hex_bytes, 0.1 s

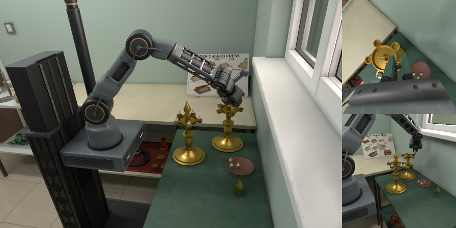R 266 486 996, 49 76 43, 65 0 -76, 14. Base. Camera 757, -3 47 88, 100 6 0

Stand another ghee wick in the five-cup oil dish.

89E74A89481F7FB7D8E46800800800
